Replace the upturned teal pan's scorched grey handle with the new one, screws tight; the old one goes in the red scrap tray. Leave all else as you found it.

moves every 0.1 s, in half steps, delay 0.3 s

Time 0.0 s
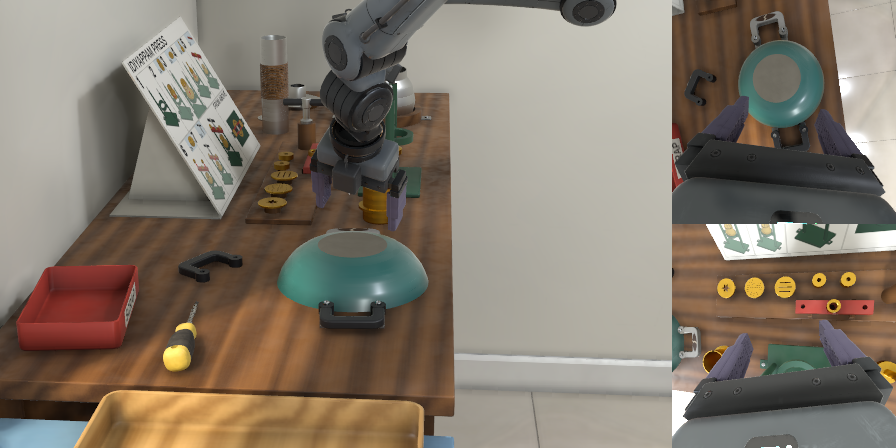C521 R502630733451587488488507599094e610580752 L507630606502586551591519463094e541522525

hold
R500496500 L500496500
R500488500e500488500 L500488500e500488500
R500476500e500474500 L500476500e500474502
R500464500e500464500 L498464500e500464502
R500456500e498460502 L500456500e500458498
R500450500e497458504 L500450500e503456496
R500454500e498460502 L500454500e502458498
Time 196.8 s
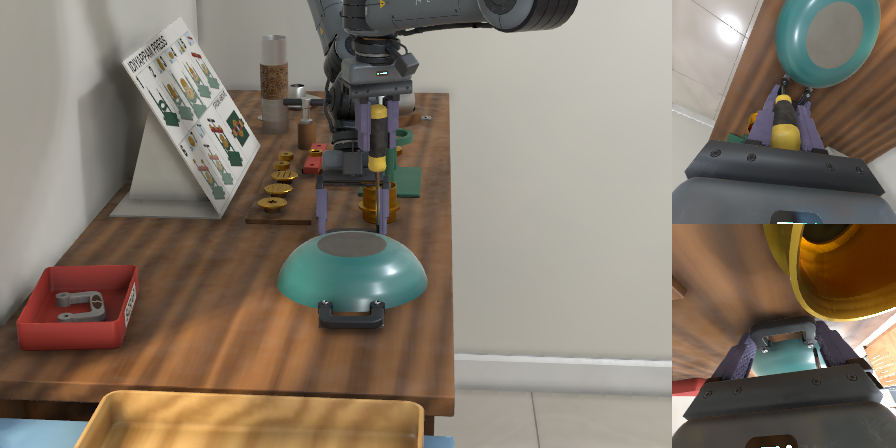C521 R505660661499587450600500498085e481542737 L514622654500600500408500462030e555552581

L499500499500392503500
L499500499500392500500
L500500500500400500500
L500500500500440500500
L499498499501480501500
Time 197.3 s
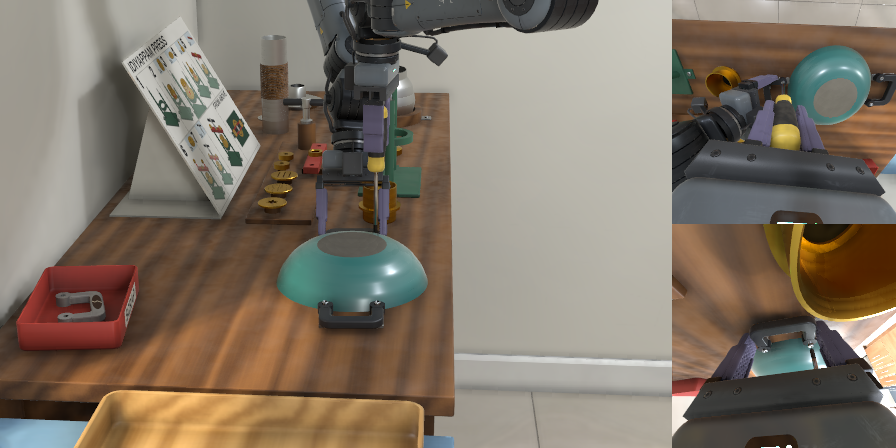C521 R505660661499587450600500498085e481541737 L514622654500600500487500401030e561552579

hold
L500500500
L500502500500498500500
L501508501499484499500
L501514501499480499500
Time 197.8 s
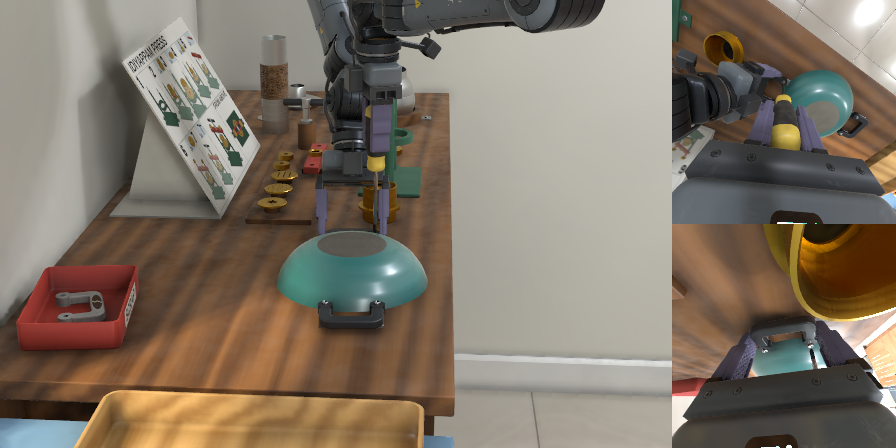C521 R505660661499587450600500498085e481541737 L514622654500600501524501403030e563551579

L499510501500524500500
L499504499500578500500
L499504499500602500500
L499504499500608500500
L497504500500608500500
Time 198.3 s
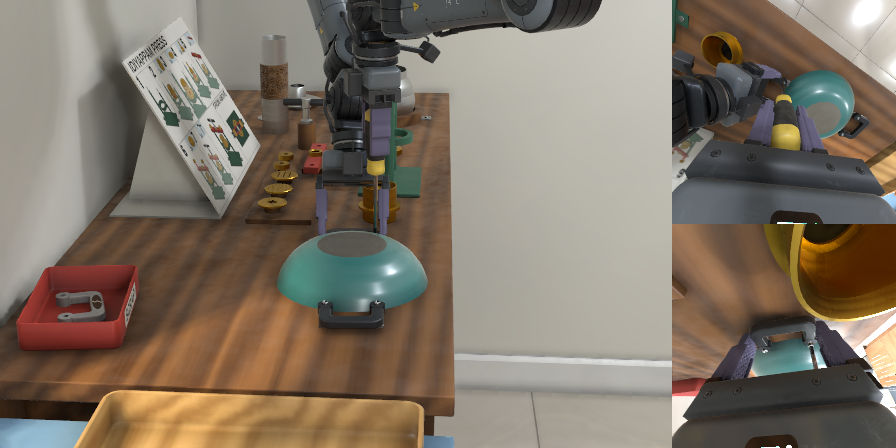C521 R505660661499587450600500498085e481541737 L514623654500600500515500401030e562552580

L499504501499608501500
L499504501500608503500
L499504499501608501500
L497504500501608501500e455500499
L499504501501608501500
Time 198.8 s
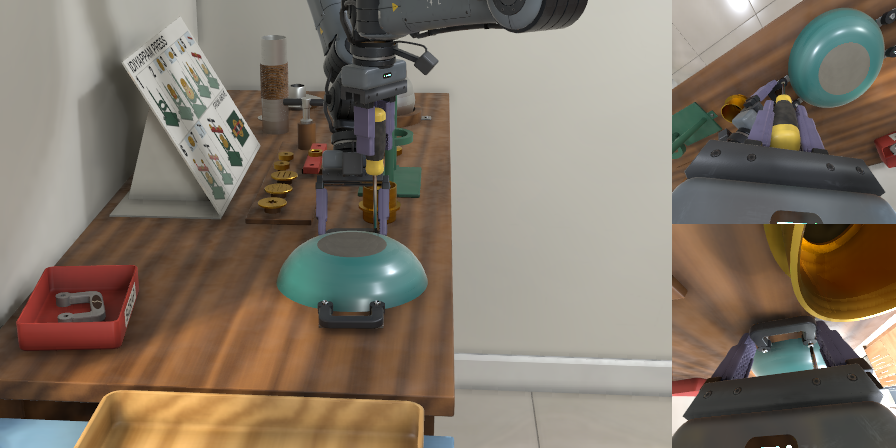C521 R505660661499587450600500498085e481541737 L513623655501600499425500434030e558552581

L499504501501608501500
L499504501500608503500
L499504501501608501500e418486486
L500504500503608503500
L500504500503608503500
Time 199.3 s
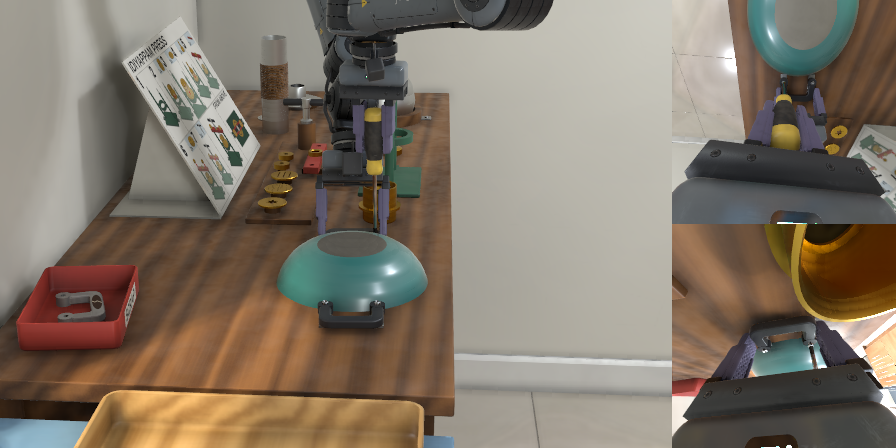C521 R505660661499587450600500498085e481542738 L513623655501600499404501530030e549552583

L500504500501608501500
L500504500501608501500
L501504499503608500500
L501504499501608499500
L504504499500608500500
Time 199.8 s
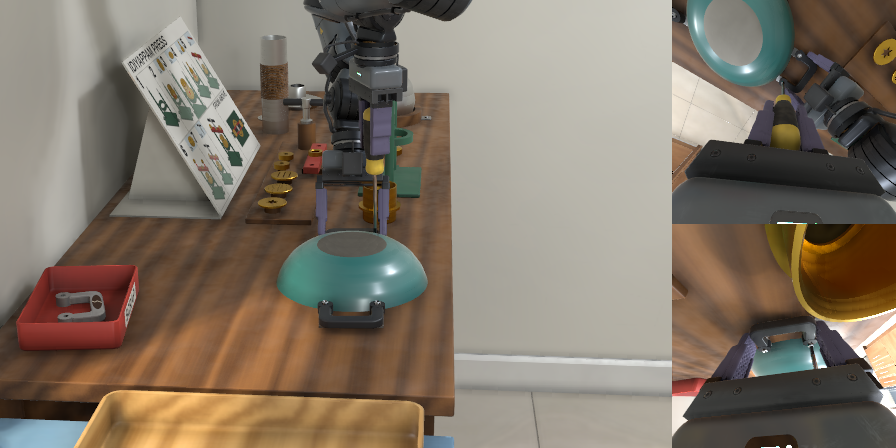C521 R505660661499587450600500498085e481541737 L513623656500600499475501597030e527547582

L504504499501608501500
L503504497501606501500e449468504
L502504496500608500500
L502504496500598500500e472480505
L500496497500546500500
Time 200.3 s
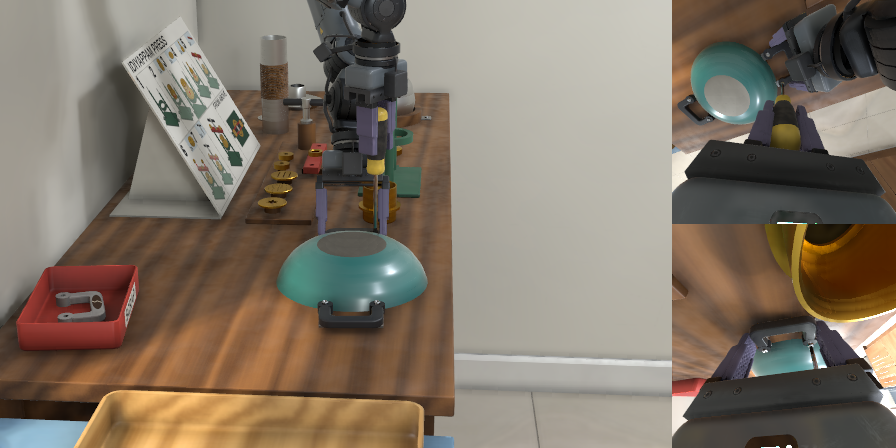C521 R505660661499587451600500498085e481541737 L514623656500600500569500572030e508538582

L500490497501488501500
L500490497501438501500
L499496499500406500500
L500500500499394499500
L501500499500392500500
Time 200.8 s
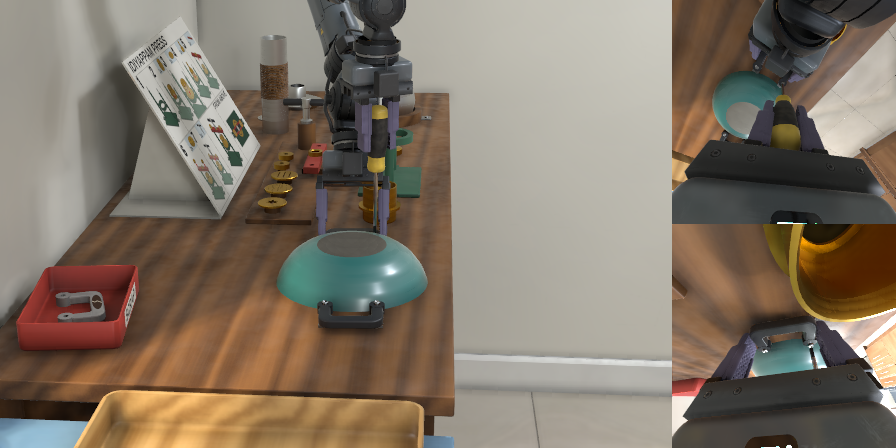C521 R505660661499587451600500498085e481542737 L514622655500600501591500541030e503534583

L501500499499392501500
L500500500499392501500
L499500501500392500500e574532502
L500502497500392500500
L501500499500392500500e595528507
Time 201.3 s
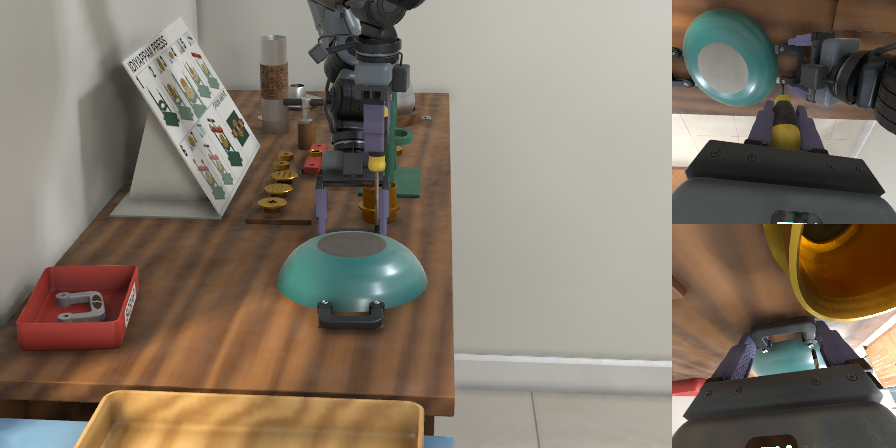C521 R505660660499587450600500498085e481542737 L514622655500600500513500599030e517543580

L499500501500392500500e602524509
L501500499500392500500
L500500497499392501500
L499498499499392501500
L499498501500392503500
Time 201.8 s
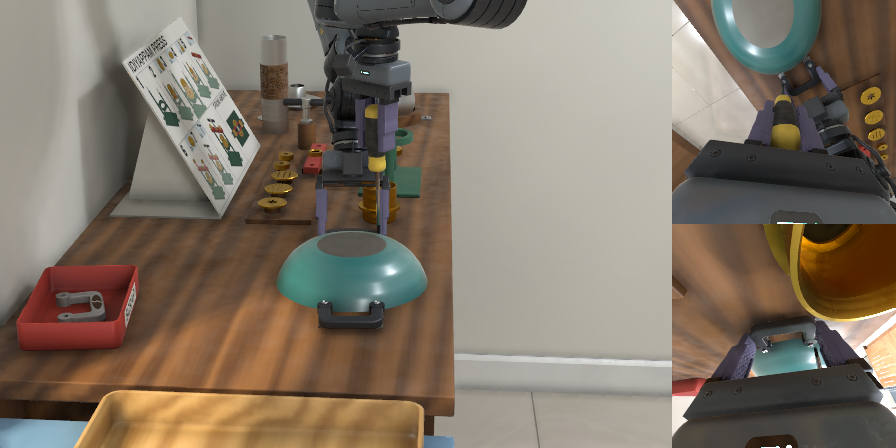C521 R505660660499587450600500498085e481541737 L514622655501600500421500561030e541551582

L499498501501392501500
L499500499501392501500
L500500500500392500500
L500500500500392500500
L500498500501392501500
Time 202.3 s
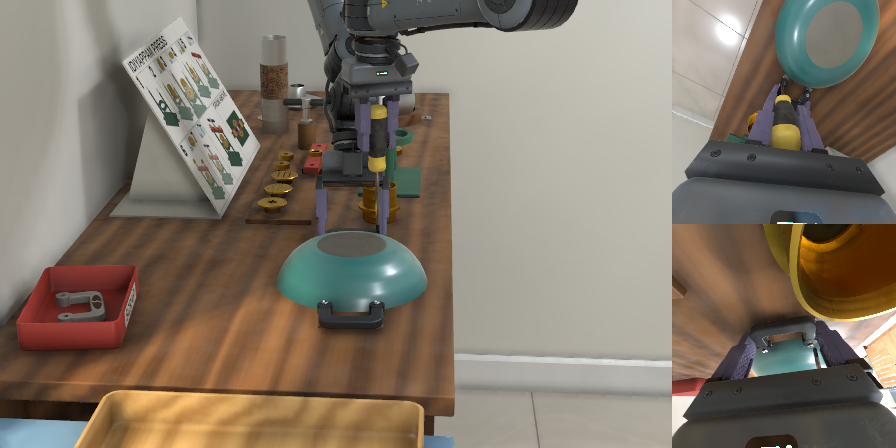C521 R505660660499587450600500498085e481541737 L514622654500600500408500462030e555552581

L500498500500394503500
L500500500500394500500
L499500499500400500500
L500500500500438500500
L500500500
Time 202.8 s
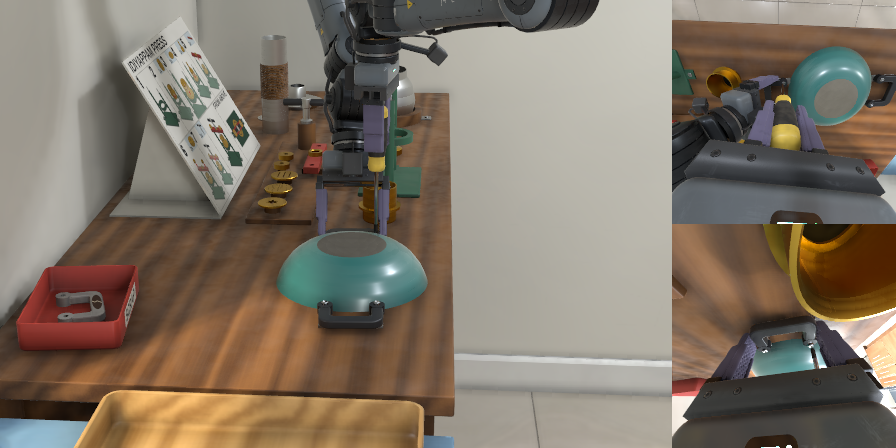C521 R505660660499587450600500498085e481541737 L514622654500600500486500401030e561551579

hold
hold
L501506501500484500500
L503512500500478500500
L501510499500524500500
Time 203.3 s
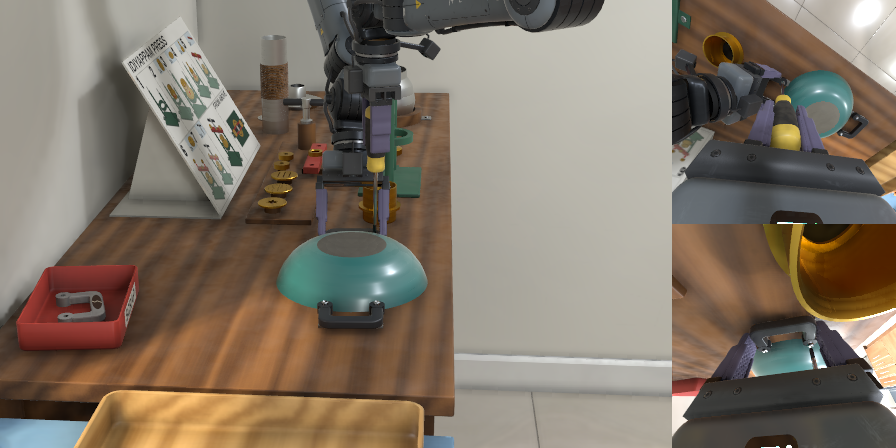C521 R505660660499587450600500498085e481541737 L514622654500600500524500403030e563551580

L497504500501578501500
L499504499501602501500
L497504500500608500500
L497504500500608500500
L499504501501608501500e468502498
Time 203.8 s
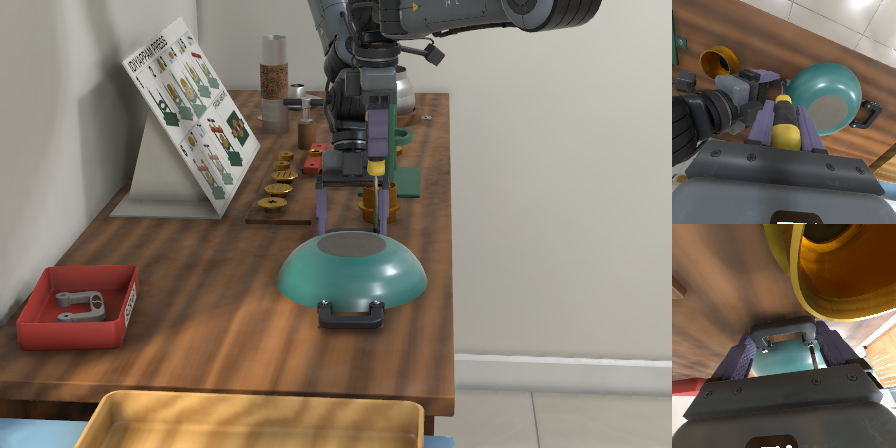C521 R505660660499587450600500498085e481541737 L514623654500600500496500400030e562551579

L497504500501608501500
L499504501500608503500
L499504501500608503500
L499504501501608501500
L499504501501608501500
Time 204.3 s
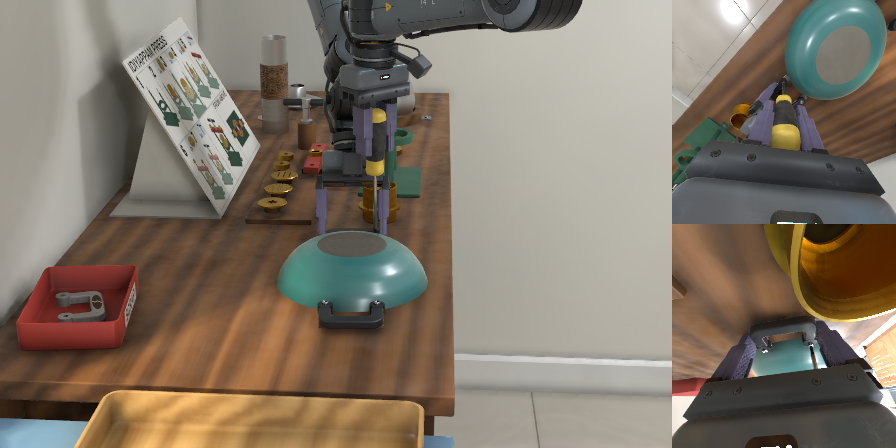C521 R505660661499587450600500498085e481541737 L513623654501600500413501451030e557552580

L499504501501608501500
L499504501501608501500
L499504501501608501500
L500504503503608503500
L500504503503608503500
